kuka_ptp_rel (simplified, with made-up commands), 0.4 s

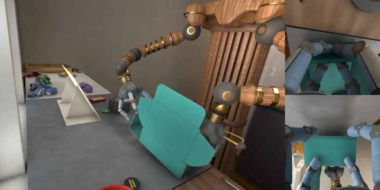R joints 53 63 -101 102 95 -59 -102, 602 -39 980, -10 65 -75, -78 41 47, 93, tips 0 -57 179, 57 0 179, 1 56 178, -57 0 179. L joints 74 69 -113 120 58 -73 -70, 548 296 920, 13 -11 -99, 54 84 -2, 9, tips 0 15 177, 13 3 176, -2 -14 176, -14 -2 177. Torso joints 476. Base. Camera 1061 598 1323, -57 -77 -29, -82 56 11

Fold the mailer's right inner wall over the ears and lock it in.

R: PTP_REL {A1 -7.55, A2 0.49, A3 -1.36, A4 -0.11, A5 -5.47, A6 3.31, A7 8.68}
R: GRIP(94.3)
R: SET_ring({ring_x 0.4, ring_y -1.1, ring_z -0.1})
L: PTP_REL {A1 -5.53, A2 0.73, A3 -0.10, A4 0.30, A5 -3.03, A6 -6.13, A7 5.85}
L: GRIP(0.0)
L: SET_index({index_x 0.4, index_y -1.0, index_z -0.6})
SET_torso({t1 -1.0})
